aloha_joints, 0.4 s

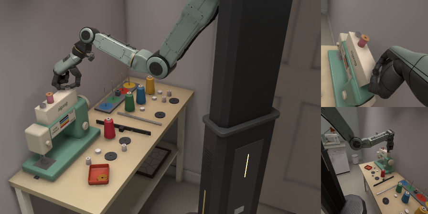R joints -35 24 82 24 -78 -41, 532 431 289, 0 0 -100, 22 97 0, 7, tips 22 37 127, 24 74 129, 8 52 84, -13 48 75. Torso joints 841. Base. Camera -918 764 1102, 74 -41 -54, -48 -88 0
[-0.606, 0.419, 1.435, 0.425, -1.366, -0.721, 0.06, 0.022, 0.037, 0.127, 0.024, 0.074, 0.129, 0.008, 0.052, 0.084, -0.013, 0.048, 0.075, 0.841, 0.000, 0.000, 0.000]

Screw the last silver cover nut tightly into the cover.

[-0.666, 0.351, 1.546, 0.206, -1.286, -0.328, 0.00, 0.026, 0.061, 0.115, 0.029, 0.050, 0.116, 0.008, 0.052, 0.079, -0.013, 0.049, 0.071, 0.841, 0.000, 0.000, 0.000]
